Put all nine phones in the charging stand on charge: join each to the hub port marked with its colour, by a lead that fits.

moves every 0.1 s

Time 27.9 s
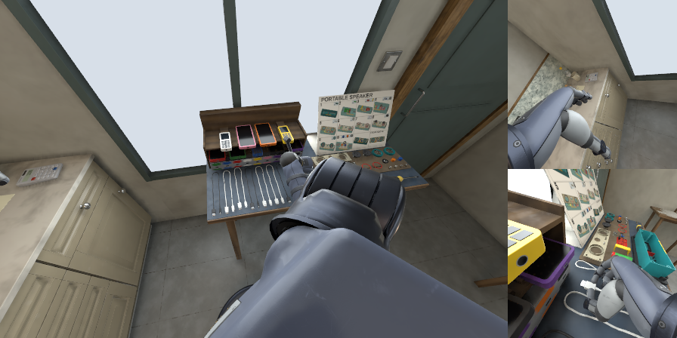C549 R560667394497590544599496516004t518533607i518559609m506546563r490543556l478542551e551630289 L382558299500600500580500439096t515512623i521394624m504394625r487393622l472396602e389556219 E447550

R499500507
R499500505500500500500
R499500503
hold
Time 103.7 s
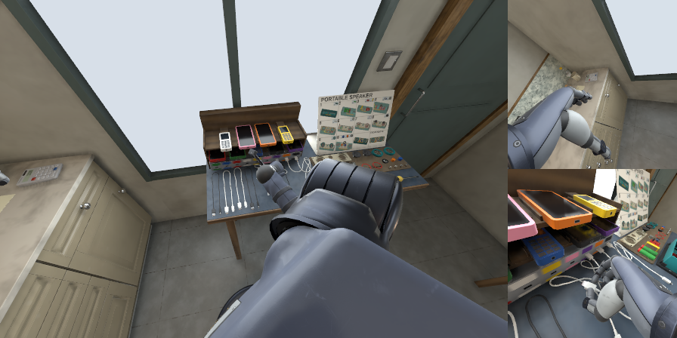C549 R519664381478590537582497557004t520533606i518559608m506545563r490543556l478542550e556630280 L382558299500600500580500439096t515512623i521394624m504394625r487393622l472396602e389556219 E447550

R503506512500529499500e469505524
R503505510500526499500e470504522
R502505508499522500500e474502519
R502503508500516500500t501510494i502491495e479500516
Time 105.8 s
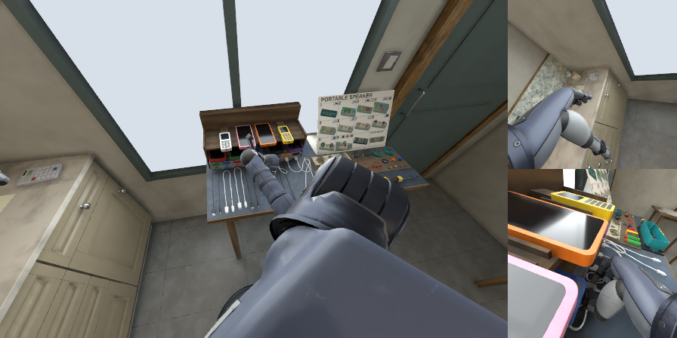C549 R520667397496590543598496518004t520533606i518560608m506545563r490543556l478542550e536629301 L382558299500600500580500439096t515512623i521394624m504394625r487393622l472396602e389556219 E447550

R499500503501500500500
R499500504502500500500t501507497i501494497
R499500504504500501500t501508496i501493496
R499500504506499501500t501509496i501491496
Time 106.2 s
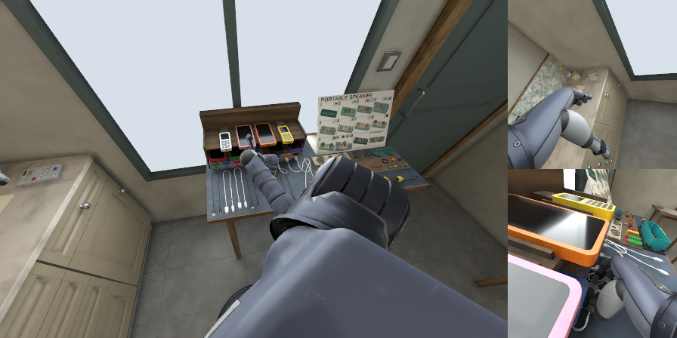C549 R520667398496589545598496518004t520533606i518560608m506545563r490543556l478542550e536629301 L382558299500600500580500439096t515512623i521394624m504394625r487393622l472396602e389556219 E447550

R499500503508499501500t501510495i502490495
R499500503508500502500t501511494i502489494
R498501503505500502500t501512494
hold
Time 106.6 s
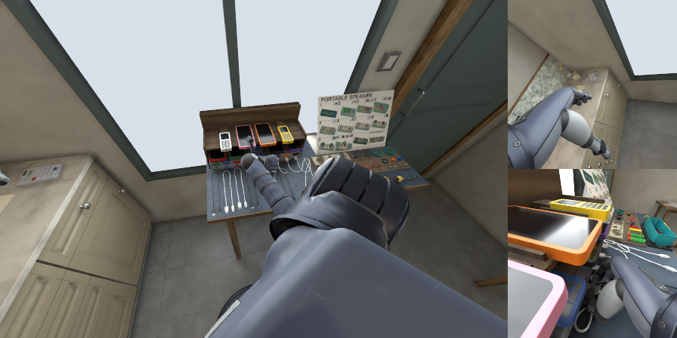C549 R519667399493584554598496518004t520533606i518560609m506545563r490543556l478542550e537630298 L382558299500600500580500439096t515512623i521394624m504394625r487393622l472396602e389556219 E447550

R499500501501500500500
hold
hold
hold
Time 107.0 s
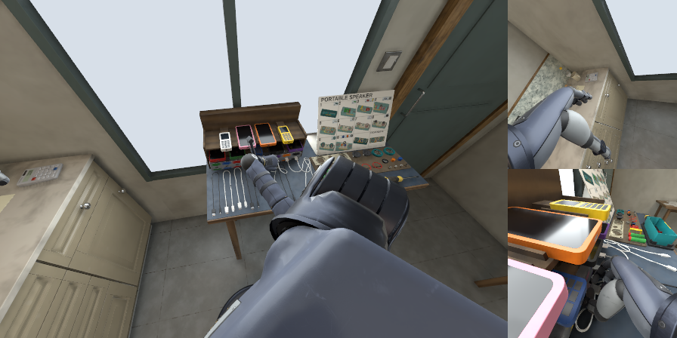C549 R519667399493583555598496518004t520534606i518560609m506545563r490543556l478542550e537630298 L382558299500600500580500439096t515512623i521394624m504394625r487393622l472396602e389556219 E447550

R501500494
R501500486499500500500
R500501479496501499500t501508496i501492495
R498500476495501499500t500505498i501494497e504502489
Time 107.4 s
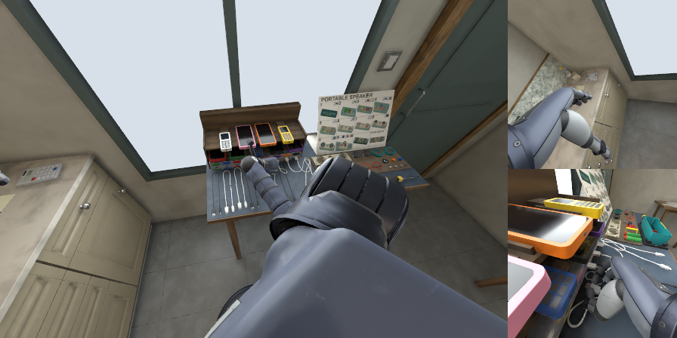C549 R519667393494585553598496517004t520534606i518560609m506545563r490543556l478542550e538631294 L382558299500600500580500439096t515512623i521394624m504394625r487393622l472396602e389556219 E447550

R493502476495501499500e507501494
R489503480494501499500e505500500
R486505484494501499500i501495497e498500501
R485506487495501499500t501507497i501494497
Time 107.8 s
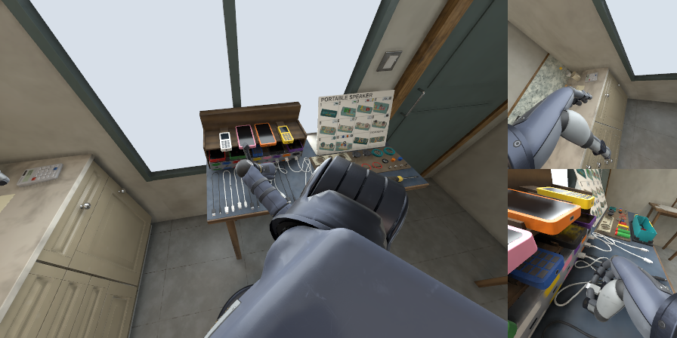C549 R516668385496588547599496516004t520533606i518560608m506545563r490543556l478542550e539631293 L382558299500600500580500439096t515512623i521394624m504394625r487393622l472396602e389556219 E447550

R487506491t501505497i501495497
R490504495498500500500e498499504
R494504497498500500500e503498507
R498504499e504498506
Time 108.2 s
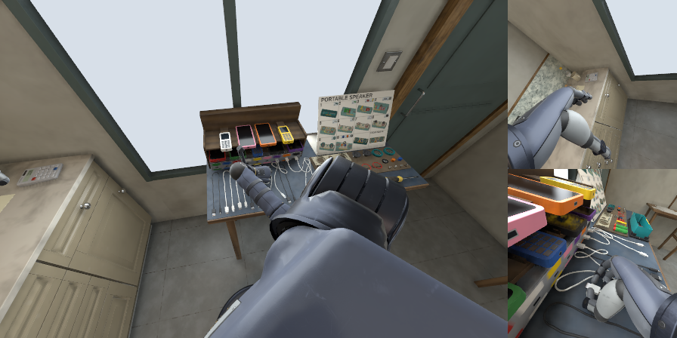C549 R511670381497590543599496516004t520533606i518559608m506545563r490543556l478542550e537631294 L382558299500600500580500439096t515512623i521394624m504394625r487393622l472396602e389556219 E447550

R499504500e503499503
hold
Rt500506498
hold
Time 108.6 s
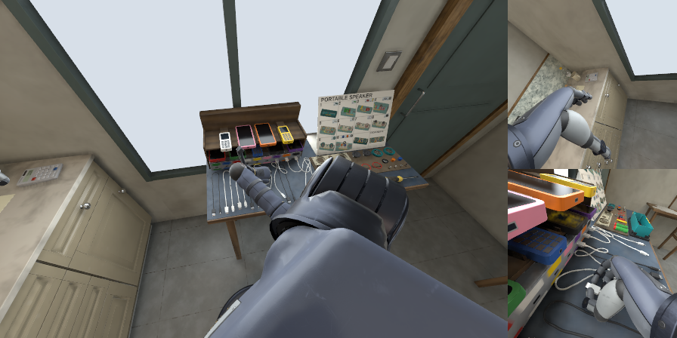C549 R510671381497590543599496516004t521533606i518559608m506545563r490543556l478542550e538631295 L382558299500600500580500439096t515512623i521394624m504394625r487393622l472396602e389556219 E447550

Rt500505498
hold
hold
R501501500t500504498i501496498
Rt500501499i500499499
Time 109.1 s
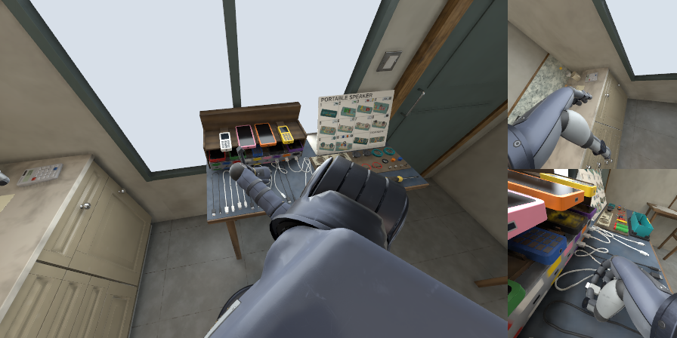C549 R510671381497590542599496516005t521533606i518559608m506545563r490543556l478542550e538631295 L382558299500600500580500439096t515512623i521394624m504394625r487393622l472396602e389556219 E447550

R500502498t500499500i500501500
R500503497500501500500t500498500i500502500
R500503495500503500500
R500503494500503500500
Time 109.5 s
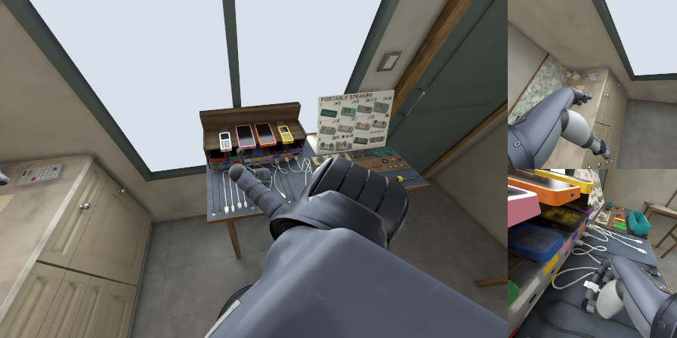C549 R510673379498590542599496513007t521531606i518561608m506545563r490543556l478542550e537631294 L382558299500600500580500439096t515512623i521394624m504394625r487393622l472396602e389556219 E447550

R500503495500502500500
R501503497
hold
R500503499
Ri499501501
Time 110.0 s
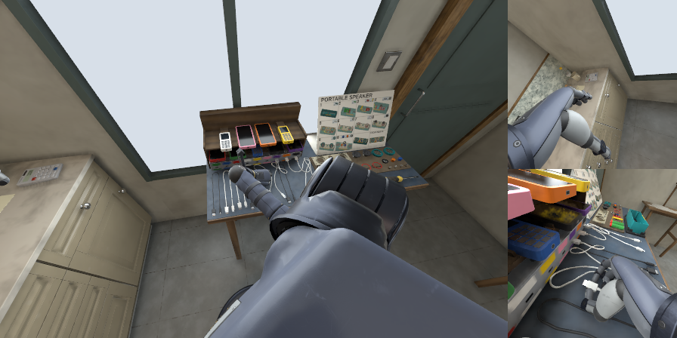C549 R511673379498590543599496512007t522531606i518561607m506545563r490543556l478542550e537631293 L382558299500600500580500439096t515512623i521394624m504394625r487393622l472396602e389556219 E447550

Rt498500501
Rt496504501i500497501m500498512r500497511l501497509
Rt496505501i500496501
Rt496501500i500499500r500499508l501499507
Rt498503498i501496497m500501501r500500501l500501501
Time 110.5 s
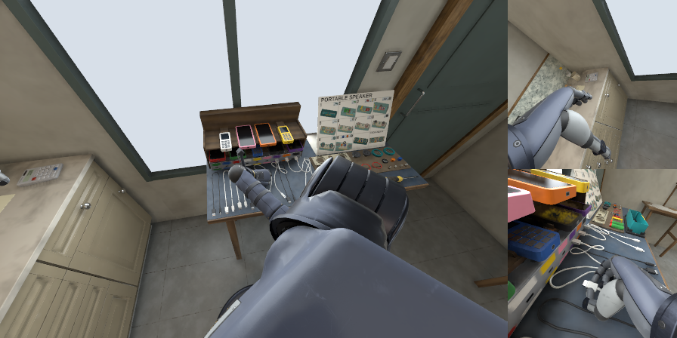C549 R510673379498590543599496512004t520533607i518560609m506543573r490540565l478539558e537631293 L382558299500600500580500439096t515512623i521394624m504394625r487393622l472396602e389556220 E447550

Rt499508496i502492495m500500497r500500497l501501498
Rt499511495i502489494
Rm500500497r500500497l501500497
Rt499511495i502489494m500500497r500500497
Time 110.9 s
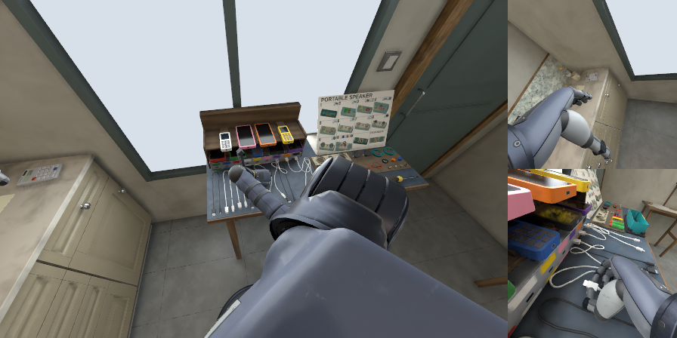C549 R510673379498590543599496512003t520533606i518560607m506543571r490540563l479540557e537631293 L382558299500600500580500439096t515512623i521394624m504394625r487393622l472396602e389556219 E447550

R501502500m500500497r500500497l500500498
R501501500m500500497r500500497l500500498
R501500500
R501498500m500500497r500501497l500501498
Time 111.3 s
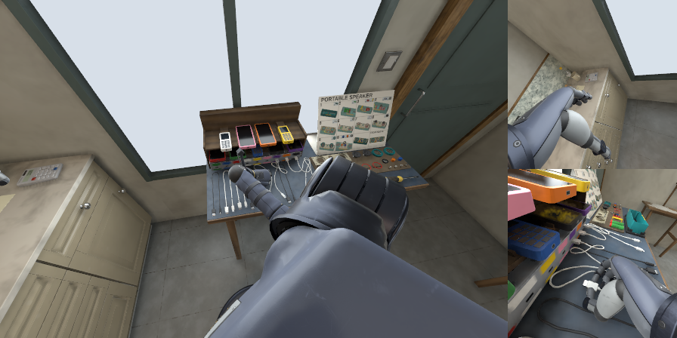C549 R510673379498590543599496512003t520534606i518560608m506543567r490540560l479540554e537631293 L382558299500600500580500439096t515512623i521394624m504394625r487393622l472396602e389556219 E447550

R501497500
R500495500t500507497i501492496m500500497l500501498
R500494500t500504498i501494497m500501498r500501498
R501494501l500501499
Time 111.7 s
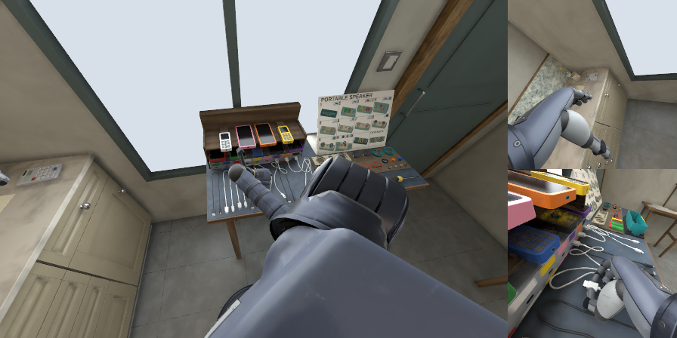C549 R511671378498591542599496512004t519534606i518560608m506544563r490541557l478541552e537631293 L382558299500600500580500439096t515512623i521394624m504394625r487393622l472396602e389556219 E447550

R504496503m500501499r499501499l500501499
R509497506r499502500
R514496510500499500500
R518495512500498500500
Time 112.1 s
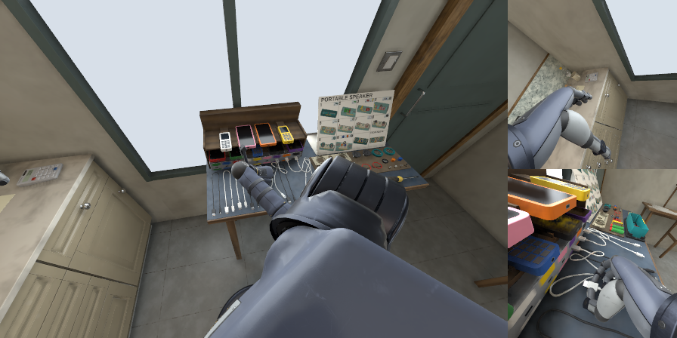C549 R514669381498591542599496513004t519533606i518560608m506545563r490543556l478542551e540631294 L382558299500600500580500439096t515512623i521394624m504394625r487393622l472396602e389556219 E447550

R517495512501498500500
R515496510501498500500
R511497508
R507498507500499500500e507497506
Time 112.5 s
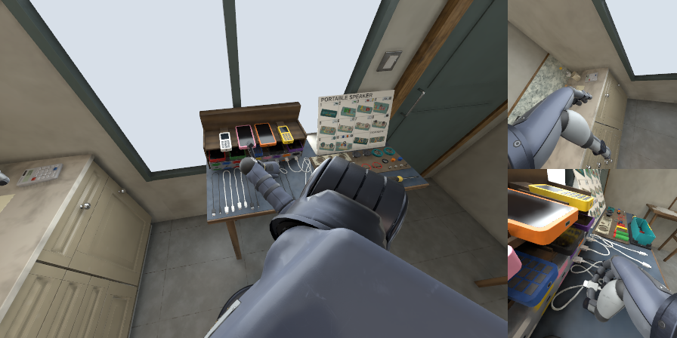C549 R521667386497590543599496515004t519533606i518560608m506545562r490543556l478542551e544630296 L382558299500600500580500439096t515512623i521394624m504394625r487393622l472396602e389556219 E447550

R503499507
R501499508
R499500507
R499500505
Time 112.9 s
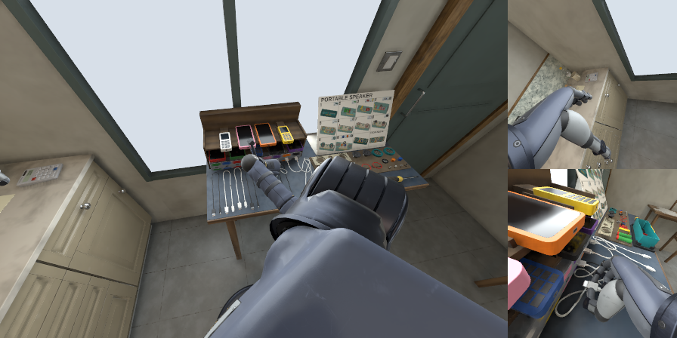C549 R522667389497590543599496516004t519533606i518560608m506545562r490543556l478542551e544629298 L382558299500600500580500439096t515512623i521394624m504394625r487393622l472396602e389556219 E447550

hold
R500499501
hold
R500500500
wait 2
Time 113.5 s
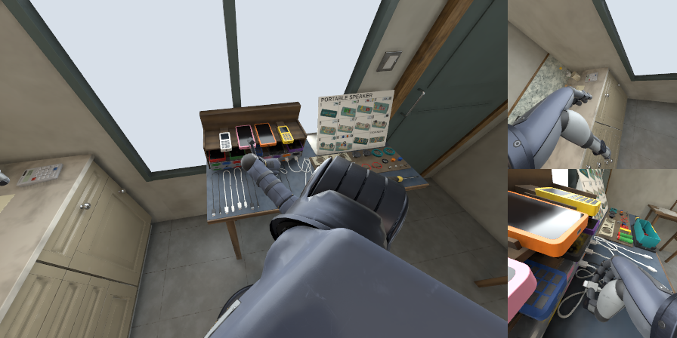C549 R521667390497590543599496516004t519533606i518560608m506545562r490543556l478542551e544629299 L382558299500600500580500439096t515512623i521394624m504394625r487393622l472396602e389556219 E447550

R497502508500501500500
R494503517500503500500
R495502516
R498500510
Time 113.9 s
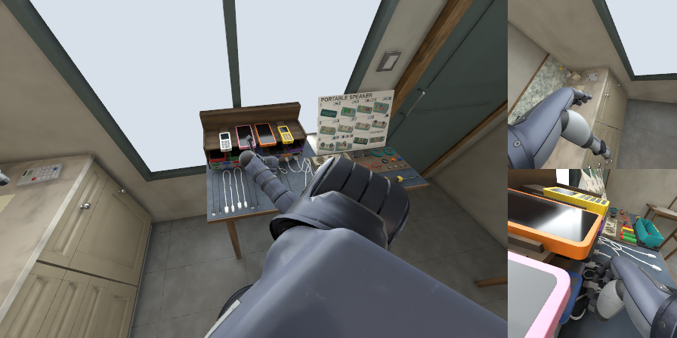C549 R520668395498590543599496513004t519533606i518560608m506545562r490543556l478542551e540628303 L382558299500600500580500439096t515512623i521394624m504394625r487393622l472396602e389556219 E447550

R499499506
R500499504
R500500503
R499501503
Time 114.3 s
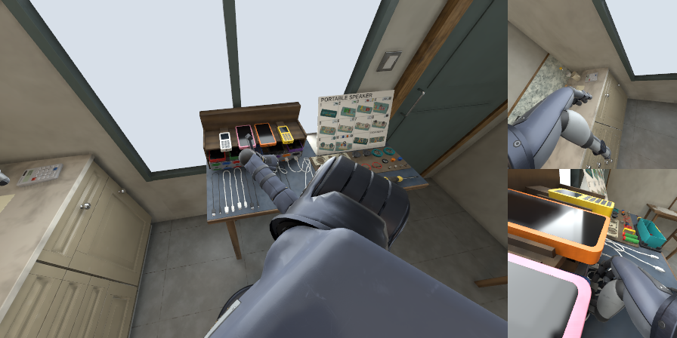C549 R519668397498590543599496513004t519533606i518560608m506545562r490543556l478542551e539627305 L382558299500600500580500439096t515512623i521394624m504394625r487393622l472396602e389556219 E447550

R498501503502500500500
R498500503503500501500
R499500503504500501500t502506499
R499499504505500501500t502507498i501493496
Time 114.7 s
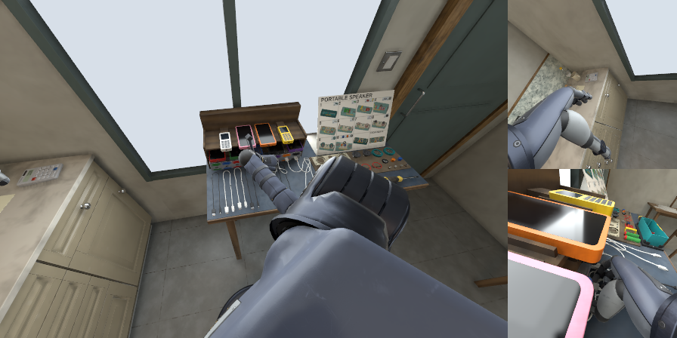C549 R519668398497589546599496513004t519533606i518560608m506545562r490543556l478542551e539627305 L382558299500600500580500439096t515512623i521394624m504394625r487393622l472396602e389556219 E447550

Rt502508497i501491495
Rt502509496i502490495
Rt499511495i502489495
Ri502489494
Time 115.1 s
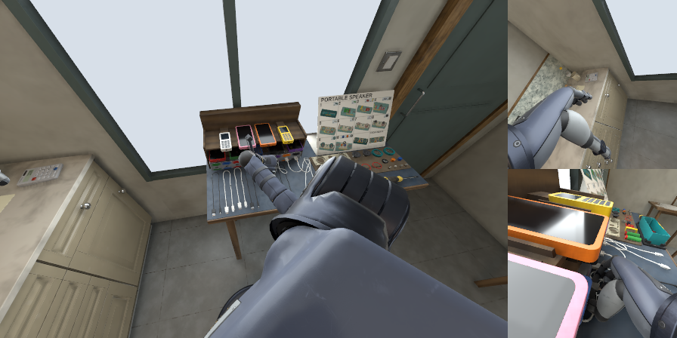C549 R519668399497587549599496513004t519534606i518560608m506545562r490543556l478542551e539627305 L382558299500600500580500439096t515512623i521394624m504394625r487393622l472396602e389556219 E447550

Rt500511495
Rr500500499
Rt501508496i502491495
R499500500t500503499i500497499r500501500
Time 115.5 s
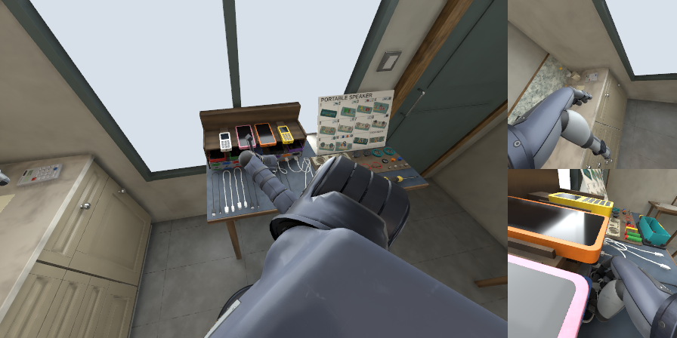C549 R519668399497587549599497513004t518534606i518561608m506545562r490543556l478542551e539627305 L382558299500600500580500439096t515512623i521394624m504394625r487393622l472396602e389556219 E447550

Rt500499500i500501500r500500501
R500501499t500497501i500502500
R500502498t500496501i500503500
R502502495497499499500t500497500
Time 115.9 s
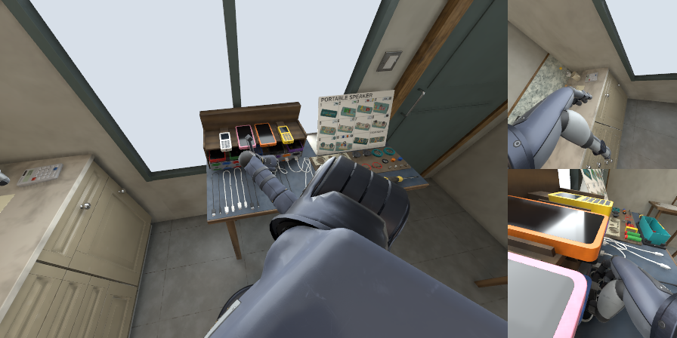C549 R519668398497587549599497513008t518531606i518563608m506545562r490543557l478542551e539628304 L382558299500600500580500439096t515512623i521394624m504394625r487393622l472396602e389556219 E447550

R503502492495498499500m500500501l500500501
R504502490494498499500m500499505r500498504l500499501
R503502491495498499500m500498507r500499504l501498505
R502501495497499499500m500499507r500500504l500499503
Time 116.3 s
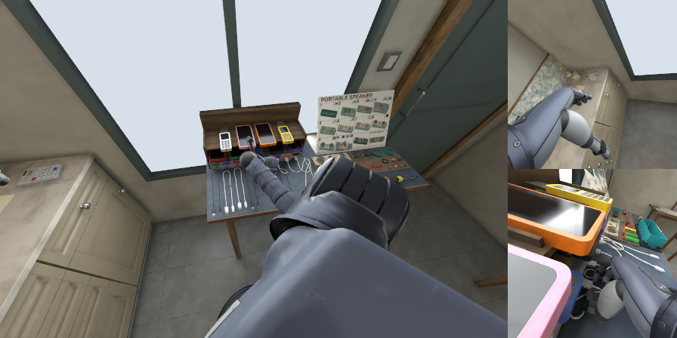C549 R520669394497591542599496516009t518530606i518564608m506543567r490541560l478541553e541628303 L382558299500600500580500439096t515512623i521394624m504394625r487393622l472396602e389556219 E447550

Rm500500506r500500504l501499505
Rr500500502l501499504
Rm500500503r500500502l501499504
Rt499504500i500495499r500499503
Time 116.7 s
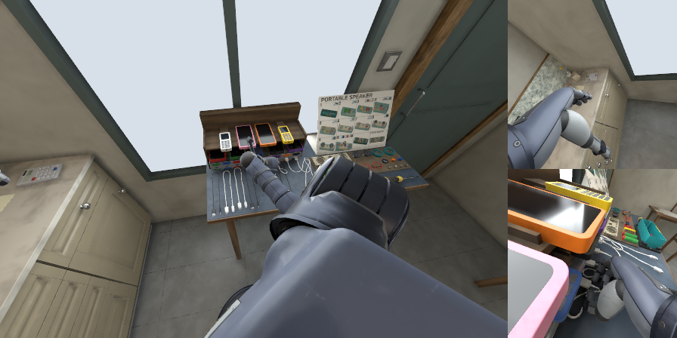C549 R520670394497591541599496516009t518530606i518564608m506543573r490542563l479539558e541628302 L382558299500600500580500439096t515512623i521394624m504394625r487393622l472396602e389556219 E447550

hold
Rt500504501i501495500
Rt500502500i500495500
Rt500502500i500495500
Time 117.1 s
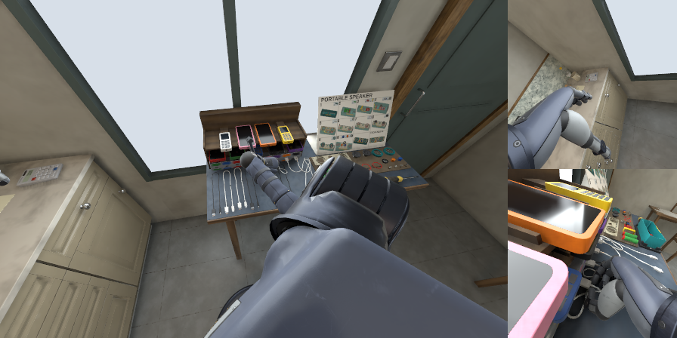C549 R520670394497591541599496516001t517534607i518558608m506543574r490541566l479539559e541628303 L382558299500600500580500439096t515512623i521394624m504394625r487393622l472396602e389556219 E447550

Rt500502500i500495500
Rt500503500i500499500
R500499501t500499499i500499499
R499499502t502509495i502490494m500501498r500500499l500500499
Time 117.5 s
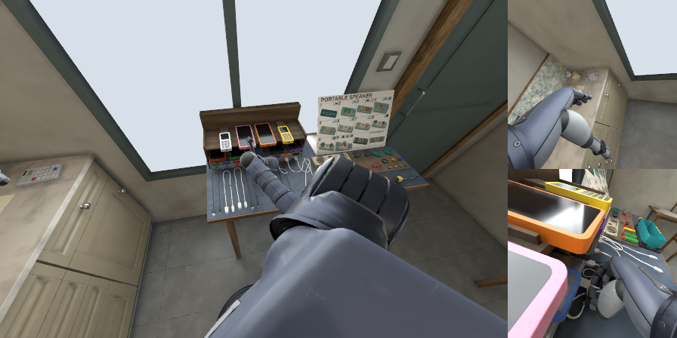C549 R520670394497591541599496516000t517536607i518556608m506543574r490541566l479539559e541628303 L382558299500600500580500439096t515512623i521394624m504394625r487393622l472396602e389556219 E447550

R499499504t503517489i504482488m500500497r500500497l500500497
R498499506t504523485i505478484m500500497l501500497
R498499508m500500497r500500497
R497499509i504482487m500500497r500500497l501501498
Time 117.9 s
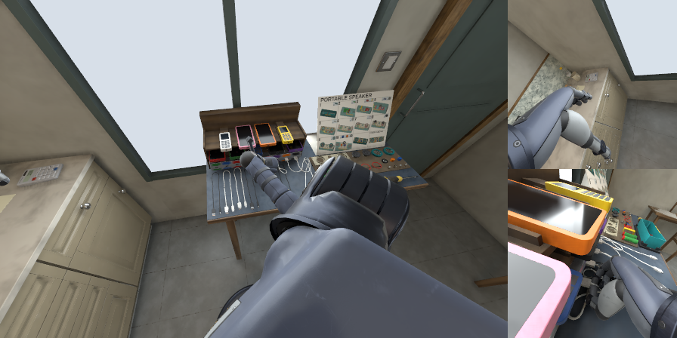C549 R520670395498591540599496516000t517541603i520550605m507543570r490541563l479539557e540628304 L382558299500600500580500439096t515512623i521394624m504394625r487393622l472396602e389556220 E447550

R496498510i504482487m500500497l500500498
R496498511t504519487m500500497r500500497l500500498
Ri504481487m500500497l500500498
Rt504519487m500500497r500501497l500501498
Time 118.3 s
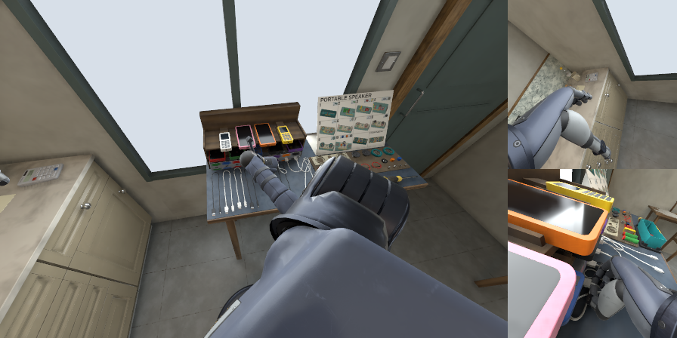C549 R520670396498591541599496516000t517541604i520551605m507544567r490540559l479539554e539628305 L382558299500600500580500439096t515512623i521394624m504394625r487393622l472396602e388556220 E447550

Rt504520486m500500497l500501498
Ri504480486r500501498
Rm500501498r500501498l500501499
Rt504520486
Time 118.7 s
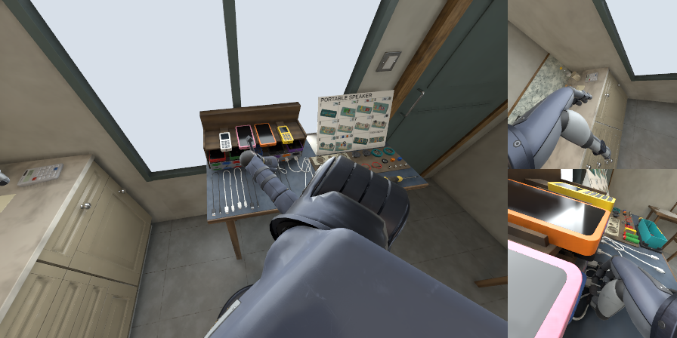C549 R520670396498591541599496516000t517541604i520551606m507544564r490542557l478541552e539627305 L382558299500600500580500439096t515512623i521394624m504394625r487393622l472396602e389556220 E447550

R498498505t503514491i503487491m500500502r500500501l500500501
R498498503t501501498i500501499m500499507r500499504l501497503
R499499501t500491503i498511502m500500507r500498508l500499504
R499498499t500489504i498513503m500500505l500499504e504500501
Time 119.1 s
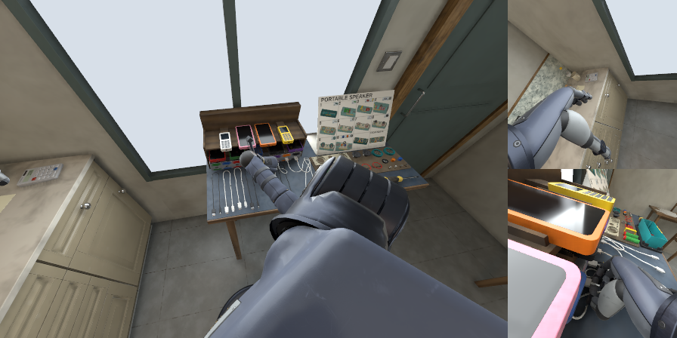C549 R520670395497591541599496516000t517539604i519554606m507544569r490540561l479539554e540628303 L382558299500600500580500439096t515512623i521394624m504394625r487393622l472396602e389556219 E447550

R500496498t501488504i498512502m499500503
R502494496t501495500i499508501m499500504r500500502
R502495493t500500499i500501500m500500503r500500502l501500502
R502495489i500498500
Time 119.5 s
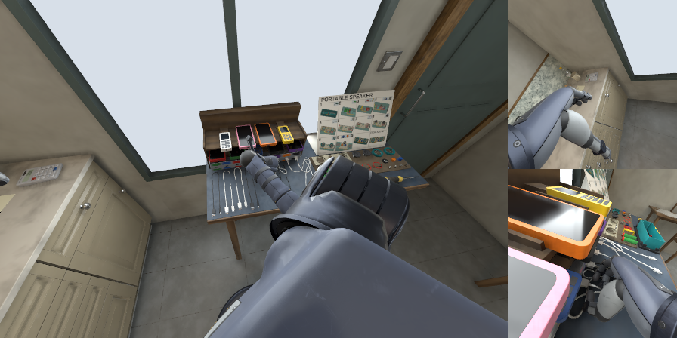C549 R520668393497591541599496516011t518529607i517566608m506544573r490540565l479539557e541628303 L382558299500600500580500439096t515512623i521394624m504394625r487393622l472396602e389556219 E447550

R504493485500497500500m500500501
R505491483500493500500l500500501
R507492481500484500500l500500501
R507493481500474500500e549493477
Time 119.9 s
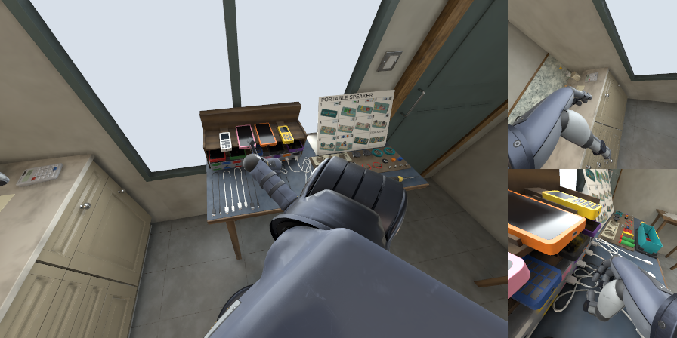C549 R522665387494591541597496524008t517530607i518564608m506544574r490540566l479539559e551628295 L382558299500600500580500439096t515512623i521394624m504394625r487393622l472396602e389556219 E447550

R508494482500467500500e560484478
R507495483500464501500e563476480
R508496484500463501500e563468484
R509497484500462500500e562459490
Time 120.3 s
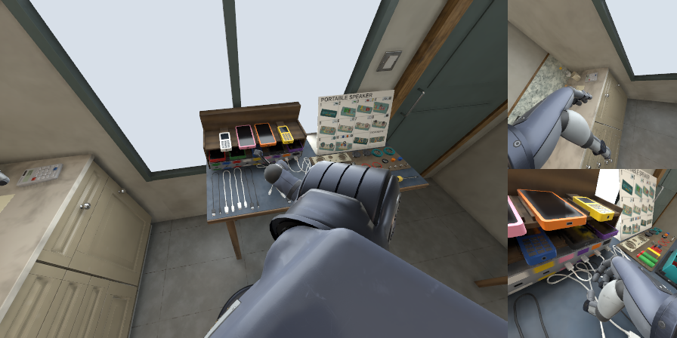C549 R525662378473591530568496573008t517531607i518564608m506544574r490540566l479539559e577619287 L382558299500600500580500439096t515512623i521394624m504394625r487393622l472396602e389556219 E447550

R510497485500462501500e558450497
R510497485500463501500e553443506
R511497486500463501500e545436517
R511498487500465501500e535433526
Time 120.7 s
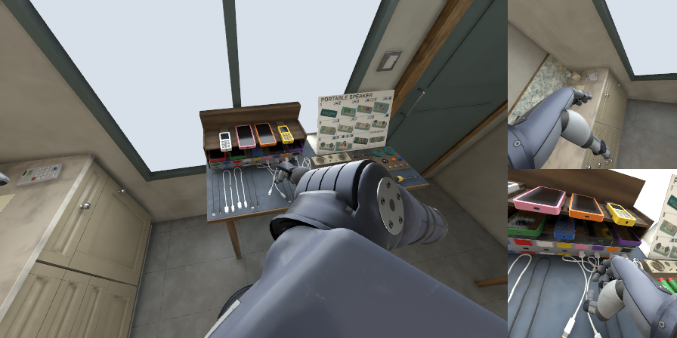C549 R528661370460591510517496598008t517531607i518564608m506544574r490540566l479539559e601594289 L382558299500600500580500439096t515512623i521394624m504394625r487393622l472396602e389556219 E447550

R508499491500474501500e520448526
R505499495500484501500e508468520
R503499497500488500500e504478515
R503500496500489500500e502483512
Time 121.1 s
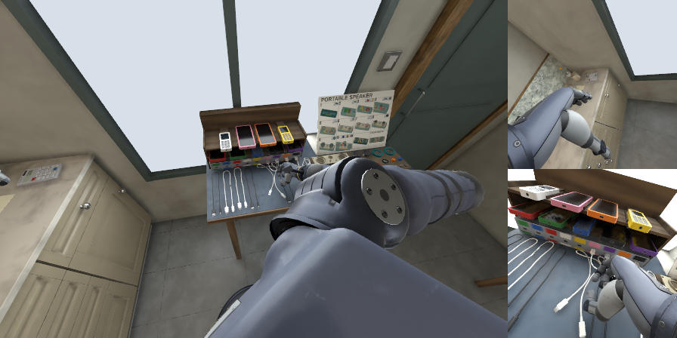C549 R531661367458591499489496599008t517531607i518564608m506544574r490540566l479539559e606577298 L382558299500600500580500439096t515512623i521394624m504394625r487393622l472396602e389556219 E447550

R504500496499489500500e502491504
R504500496499489500500e502498497
R504499496500489500500e501501496
R503499496500489500500e501500497
